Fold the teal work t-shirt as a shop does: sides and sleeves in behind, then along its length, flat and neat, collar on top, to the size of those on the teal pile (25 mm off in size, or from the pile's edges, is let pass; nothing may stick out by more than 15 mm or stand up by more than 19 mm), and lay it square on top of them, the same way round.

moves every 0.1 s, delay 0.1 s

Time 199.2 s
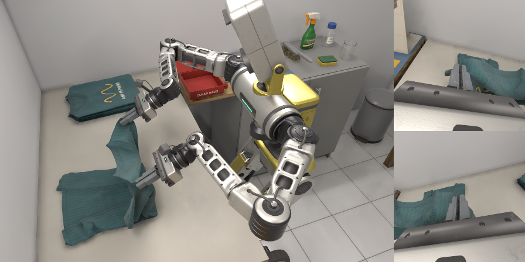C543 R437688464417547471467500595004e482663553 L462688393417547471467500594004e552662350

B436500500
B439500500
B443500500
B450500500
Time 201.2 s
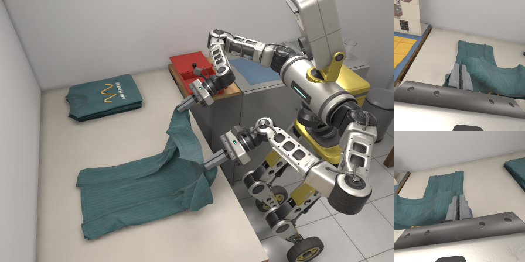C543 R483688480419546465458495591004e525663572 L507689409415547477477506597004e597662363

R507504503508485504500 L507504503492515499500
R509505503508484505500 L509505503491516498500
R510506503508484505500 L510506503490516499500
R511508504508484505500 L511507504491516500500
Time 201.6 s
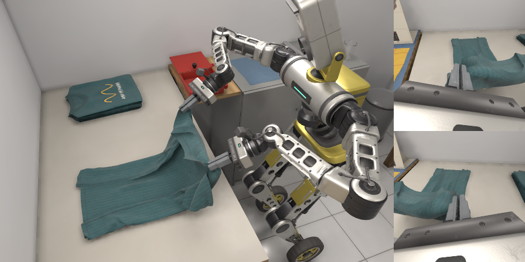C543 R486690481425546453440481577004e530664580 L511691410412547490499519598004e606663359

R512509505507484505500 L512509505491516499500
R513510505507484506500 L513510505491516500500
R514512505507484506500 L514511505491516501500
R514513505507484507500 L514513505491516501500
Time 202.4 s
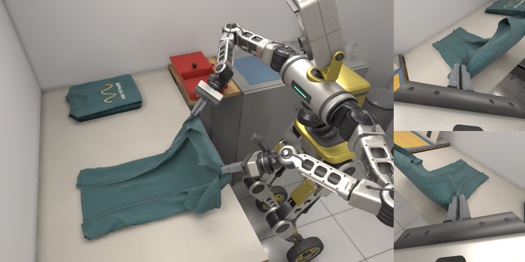C543 R498701485445546430418454535004e544666594 L522701414413545520542546578004e625666356

R513516505505485508500 L513515504491516503500
R512516505505485508500 L513516504491516503500
R512516505504485508500 L512516504492515503500
R511515505504486508500 L510515504493514504500
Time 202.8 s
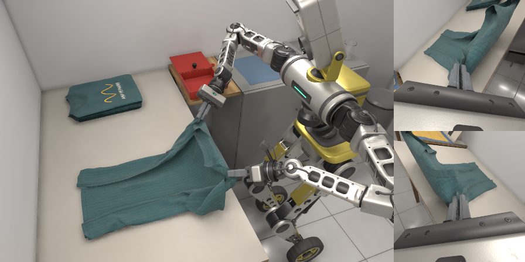C543 R503708487457545422419442512004e549668598 L528708416418545534556557559004e631667356

R511516504504485508500 L510516504492514505500
R511517503504484508500 L511517503491515505500
R509514503503488507500 L510515503493512503500
R505509502502492506500 L506510502496508501500
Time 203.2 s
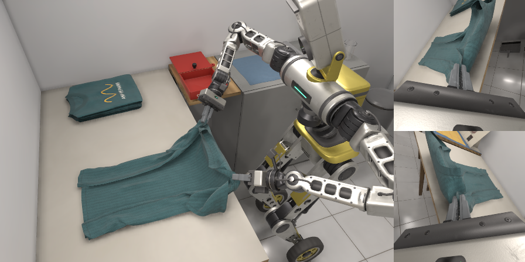C543 R508715489469544416426433492004e550666598 L533714418423544547562568539004e631662356

R503507501501494504500e499497498 L504507502497505501500
R503506501501495503500e500502500 L503506501498504502500
R504506501501495503500e501505501 L503506501498505502500
R503505502501495503500e502507502 L503505500497505502500
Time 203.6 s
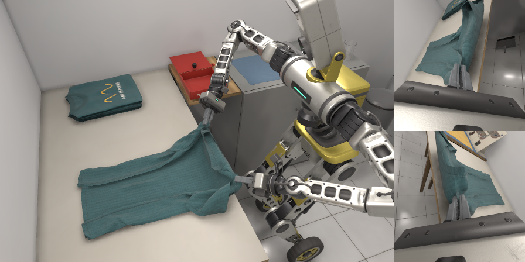C543 R510718489474544414431430485004e549666598 L535717419426543551563571532004e630662356

R503506502501494503500e504511503 L503506501497505502500e500499499
R505509502501491505500e504513503 L505509502496508503500e499501499
R506511503501489507500 L506512502495510504500
R506512503501488508500 L506513502495511505500
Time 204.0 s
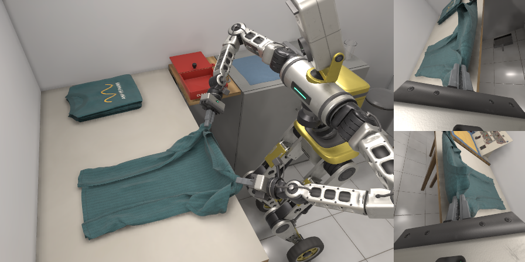C543 R512721490480544412437426477004e551671599 L536721419430543557563575521004e630663356

R507514503501486509500 L506514502494513506500
R507514502500484510500 L506514502494515507500
R505512502499484510500 L505513502494516507500
R504511502499485510500 L505512501494515507500
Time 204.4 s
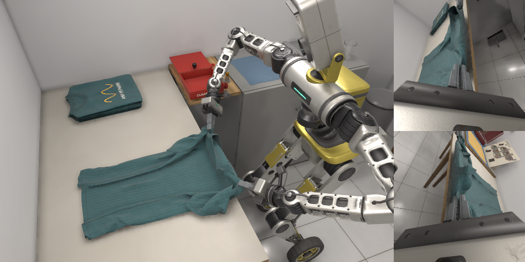C543 R514727491494542409453419465004e550675598 L539727420439542567558582502004e629668356

R504510502499486510500 L504510501495514507500
R504508501499487509500 L503508501496513507500
R502506501500489507500 L502506500496510506500
R501505501500492505500 L502504500497507504500
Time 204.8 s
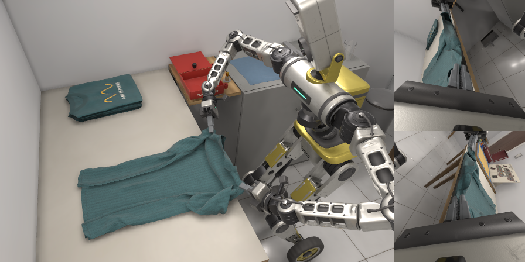C543 R516731491507541409472413459004e547678596 L541731421449541576547587485004e628676356

R501503501500495504500 L501502500499505503500
R501502501500497502500 L501502500499503502500
hold
hold
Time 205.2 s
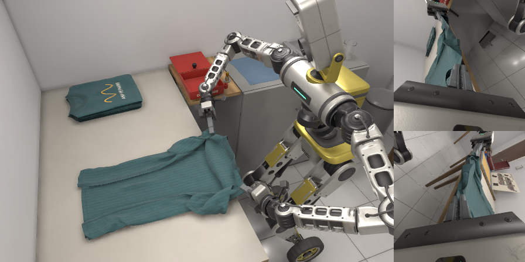C543 R516732492512541409479412458004e546678595 L541732421452541578543588480004e629678357

R500500500
hold
L499500500
hold
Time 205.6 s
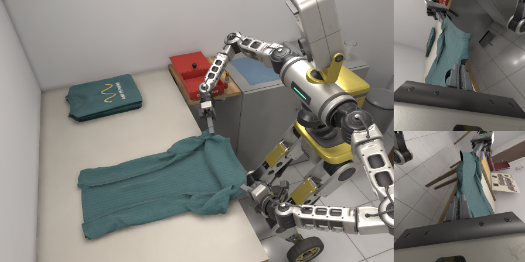C543 R516732491512541409479412458004e546678595 L541732421452541578543588480004e628678357

hold
hold
hold
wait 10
R502501501500501500500 L502501500
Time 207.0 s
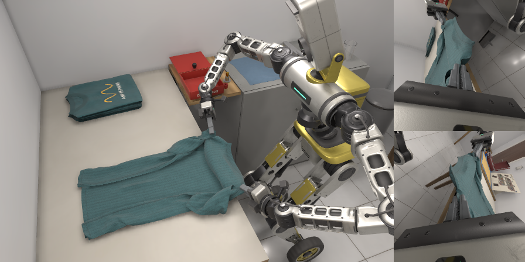C543 R516732491512541409479412458004e546678595 L541732421452541578543588480004e628678357

R504503502 L505502501501499499500
R509505504500502498500 L509504503501497498500
R512507505501504496500 L512507504502496497500
R516508507501505495500 L518509505503496496500
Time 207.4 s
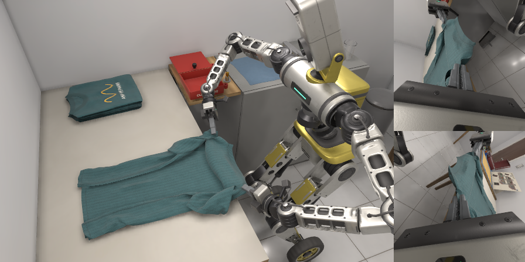C543 R520734493510541409475413458004e549679597 L545734422451541577546587483004e631679357

R519510508501505495500 L520510505503495496500
R518510508500505496500 L518509505502495496500
R514508507500504496500 L515508504502496496500
R510506505501503497500 L510506503502497498500
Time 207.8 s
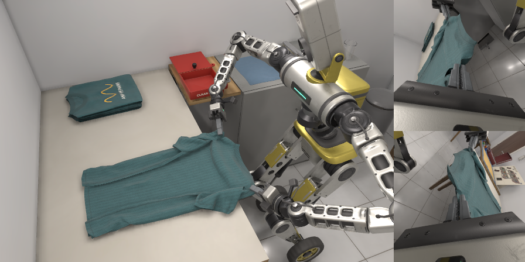C543 R527738496506540409465415460004e555680600 L552738424448541575552585490004e638679358

R506504503501502498500 L506504501501498499500
L503501500
L501500500
hold
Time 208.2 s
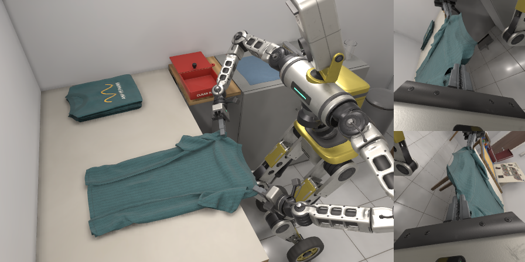C543 R529739497505541409463416460004e556680601 L554739425447541575553584492004e640680358

hold
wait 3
R500500501500500500523 L500500500500500500524
hold
R501500500
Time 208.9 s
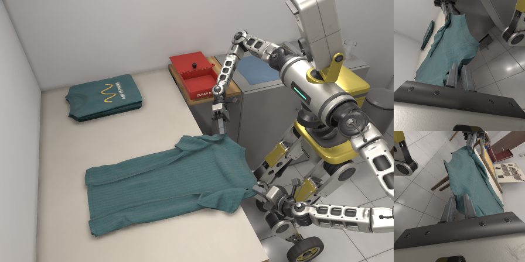C543 R529739497505541409463416460027e557680601 L554739425447541575553584492028e640680358

hold
hold
hold
R499500500500500500506 L500499499500500500505
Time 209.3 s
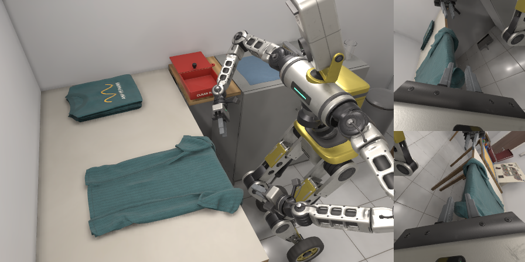C543 R529739497505541409463416460027e557680601 L554739425447541575553584492028e640680358

R497497505 L501497494
R494494512e510497505 L503495487
R490492518e512496506 L503491480
R485489522e511492506 L502488474
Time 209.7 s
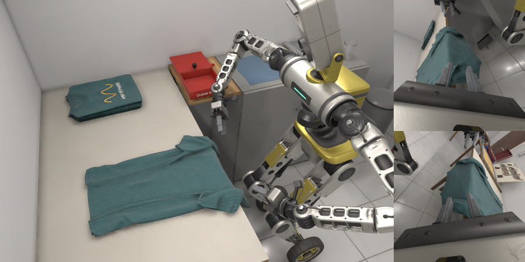C543 R527737501505541409463416460033e560678603 L555737419447541575553584492033e643678358

R484486515500501499500 L497486479500499499500
R486484504499502499500 L492485489501498498500
R486483498499505498500 L489484494502496498500
R487484496500507496497 L487484495502493497500
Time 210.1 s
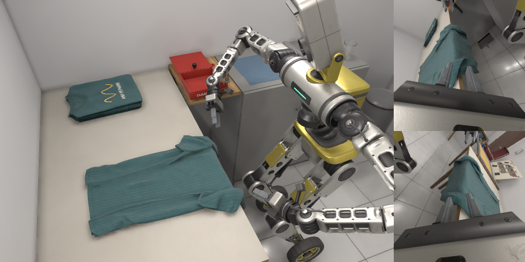C543 R520730505503540409460417462033e561675603 L552730413446541573555583495033e645675358

R486484494501509494500 L486484496503490496500
R485484494501512493500 L484484497505488495497
R484485493500513493500 L483485497505487494500
R484486492500513493500 L482486497505487494497
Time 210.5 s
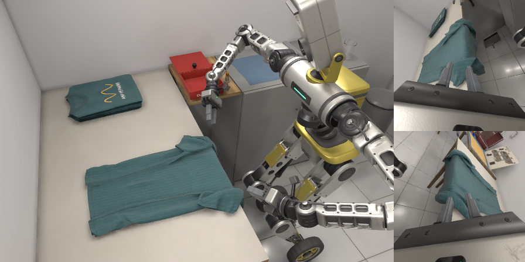C543 R514723502492542410446422469030e560673604 L545723411437541566561578510030e645674358

R483486492500513492500 L481486497505487494500
R483486491500513492497 L481486498505487493500
R483487491499514492500 L481487498505487493500
R483488491499514491500 L480488498506486494496
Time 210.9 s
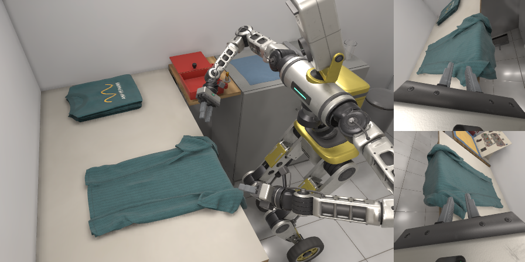C543 R506717499478543412432429482027e559675603 L537717410429544555565571527028e642675358

R483488490499513491500 L480488498506486494500
R483488489500513492495 L480489498506486494500
R483489489500514492500 L480489499506486494500
R483490490499514492500 L480490499506486494496e483510499
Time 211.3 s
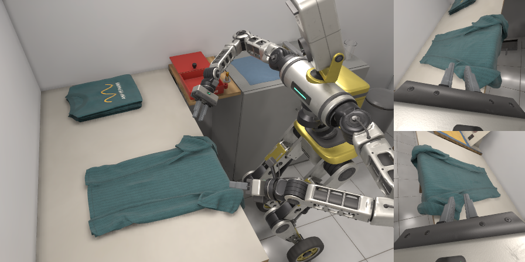C543 R499712494467546418422438497022e555680600 L528712410423546544563562547024e636676357

R483491490499514491500 L480491498506486494500
R483491490499515491496 L480492498506486494500
R483492490499515492500 L480491499506486495500
R484493490499514492500 L481492499506485495495
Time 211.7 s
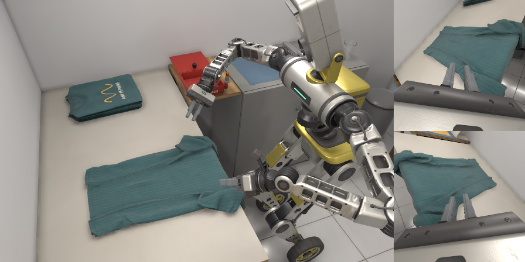C543 R491708489456550425416448515018e549688594 L519708410419550532557552564020e626681357

R485493490499514492500 L481493499506485494500
R486493490499515492495 L482493500506486494500
R486494490498515492500 L483493500506486495500
R487494490498514492500 L484495500506485495496
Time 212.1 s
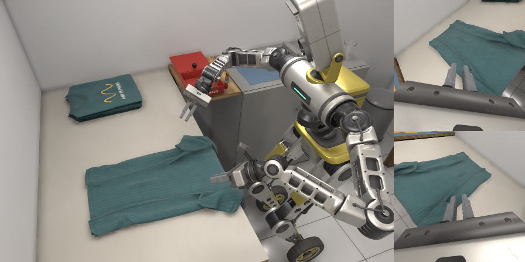C543 R485705485447554435415459535013e541696584 L511705409418554518545541580015e615685359

R488495490499514492500 L484495500507485495500
R488496491499515491496 L484496501507486494500
R489497491499515491500 L485497501506486494500
R490497491499515492500 L486497501506485494497
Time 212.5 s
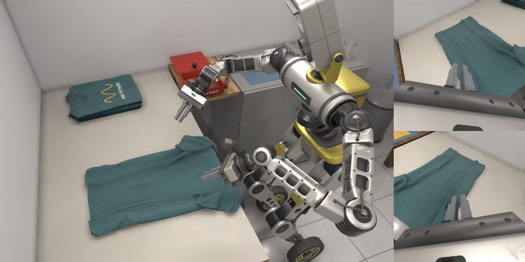C543 R479703481441561446421471554008e533699572 L504703410420560506529529591011e602688363

R491497491499515492500 L487497501507485494500
R491497492498515491500 L488497501507485494500
R491498492498515491500 L489498501506485494500
R492499493499515491503 L489499501506485494500
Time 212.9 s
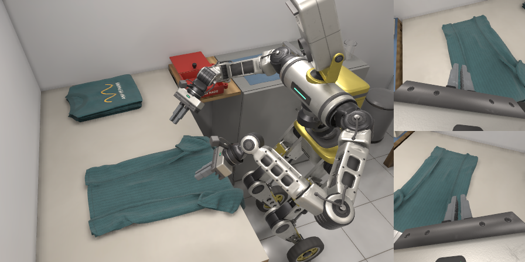C543 R475702477439567458433483572008e527700560 L498702410427568495509517598007e590688368

R493499493499515491503 L490499500507484494500
R493499494498515491489 L491499500507484494493
R494500494498515491500 L492499501507485494500
R495500494499515490500e491489478 L492500501507485493500
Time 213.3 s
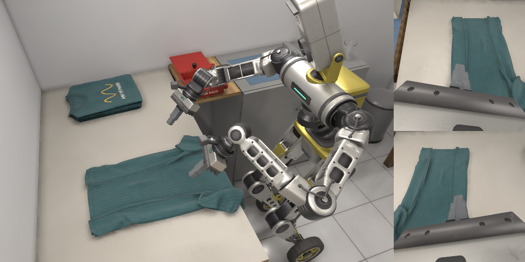C543 R472702474441575471449494586000e523698549 L494702410436575486486507599000e581687375

R496500495500514490500e490482484 L493500501507486493500
R496499497500512491500e491480487 L495500501506489493500
R497499498501508491500e494485488 L496500501505492492500
R498500498502504491500e495487489 L497499500504495492500
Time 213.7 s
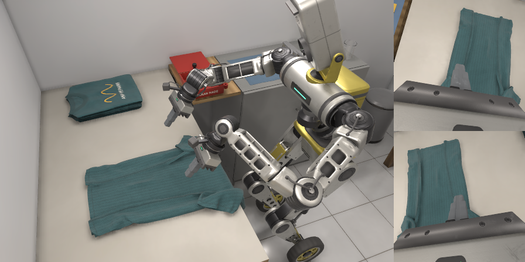C543 R470701472448583481465500594000e519691542 L492702411448584483469500595000e574684381

R499501499502502494500 L498500500502498494500
R500500499
L501500500500500500500
R500499500500500500500 L501500500
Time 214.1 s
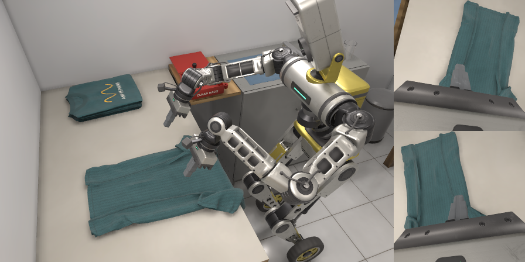C543 R470702472453586484467500594000e518689541 L491702411453587484467500594000e572683383

hold
R500500500 B501500500
B507500500
B519500500
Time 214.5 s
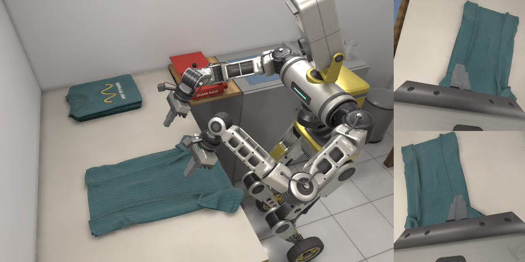C543 R470701472452586484467500594000e517689540 L491701411453586484467500594000e571683382

B534500500
B546500500
B554500499
B557500499
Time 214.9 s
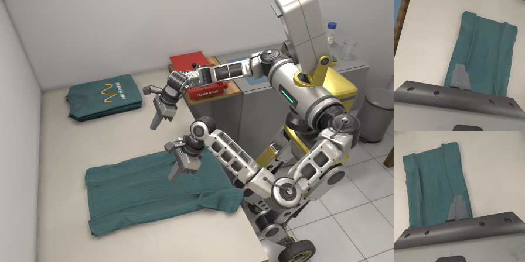C543 R452701466453586484467500594000e500689534 L473701404453587484467500594000e553683376

B554500500
B546500500
B534500500
B520500500
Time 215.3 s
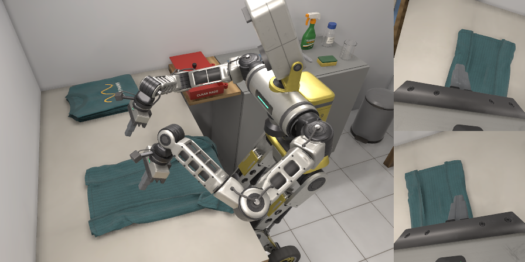C543 R432702459453587484467500594000e480689527 L453702397453587484467500595000e533683369

hold
B500500500
B500500500
B502500500
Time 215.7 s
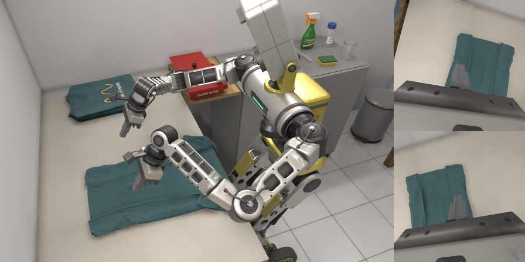C543 R430701458453586484467500594000e478689526 L451701397453587484467500595000e532683368

B504500500
B505500500
B506500500
B507500500
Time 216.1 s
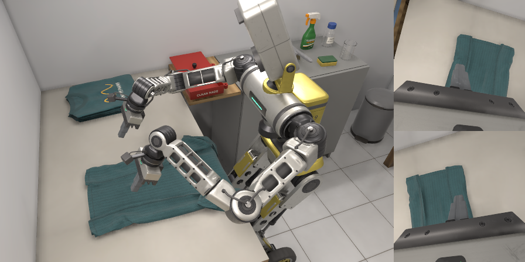C543 R428702457453587484467500594000e477689526 L450702396453587484467500595000e530683368

B508500500
B509500500
B509500499
B509500499
